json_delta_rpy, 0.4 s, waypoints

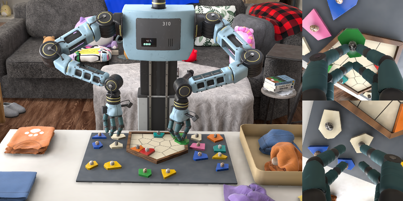R 289 -194 876, 4 -5 -100, 85 53 1, 24, tips 19 -20 131, 19 21 131, -19 19 131, -19 -19 131. L 347 92 888, -4 -5 -100, 75 -66 0, 8, tips 19 12 130, 19 -12 131, -19 -5 128, -19 6 128. Base. Camera 2037 26 1755, -92 -3 -39, -3 100 0

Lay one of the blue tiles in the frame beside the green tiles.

{"right": {"position": {"x": -43.1, "y": -61.4, "z": 0.0}, "rotation": {"roll": 0.2, "pitch": -0.2, "yaw": 0.2}, "thumb": {"thumb_x": 0.0, "thumb_y": 0.1, "thumb_z": 0.0}, "index": {"index_x": 0.0, "index_y": -0.3, "index_z": -0.1}, "middle": {"middle_x": 0.0, "middle_y": -0.4, "middle_z": -0.5}, "ring": {"ring_x": 0.0, "ring_y": 0.4, "ring_z": -0.5}}, "left": {"position": {"x": -99.0, "y": -33.1, "z": 0.0}, "rotation": {"roll": 0.0, "pitch": 0.7, "yaw": -41.1}, "grip": 0.00, "thumb": {"thumb_x": 0.0, "thumb_y": -9.8, "thumb_z": -3.7}, "index": {"index_x": 0.0, "index_y": 15.8, "index_z": -6.8}, "middle": {"middle_x": 0.0, "middle_y": 8.6, "middle_z": -4.0}, "ring": {"ring_x": 0.0, "ring_y": -8.2, "ring_z": -4.2}}, "base": {"forward": 0.6, "left": -0.6, "turn_left": 0.0}}
